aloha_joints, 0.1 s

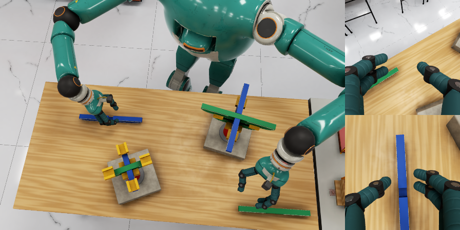R joints 77 59 -44 92 -80 87 -159, 508 -155 69, -16 43 -89, 91 41 3, 36, tips 0 -27 145, 12 26 147, -12 26 147. L joints 71 98 -33 104 -90 65 -70, 582 397 240, 58 -11 -81, -18 -98 0, 46, tips 0 32 145, 12 -32 147, -12 -31 147. Torso joints 406. Base. Camera 786 254 1168, -32 -18 -93, -47 88 -1
[1.235, 1.709, -0.572, 1.808, -1.574, 1.142, -1.214, 0.37, 0.000, 0.032, 0.145, 0.012, -0.032, 0.147, -0.012, -0.031, 0.147, 1.338, 1.036, -0.764, 1.606, -1.390, 1.516, -2.775, 0.28, 0.000, -0.027, 0.145, 0.012, 0.026, 0.147, -0.012, 0.026, 0.147, 0.406, 0.000, 0.000, 0.000]

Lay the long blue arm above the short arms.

[1.236, 1.708, -0.572, 1.808, -1.574, 1.143, -1.213, 0.37, 0.000, 0.032, 0.145, 0.012, -0.032, 0.147, -0.012, -0.031, 0.146, 1.325, 1.031, -0.770, 1.599, -1.401, 1.504, -2.787, 0.29, 0.000, -0.027, 0.145, 0.012, 0.026, 0.147, -0.012, 0.027, 0.146, 0.406, 0.000, 0.000, 0.000]
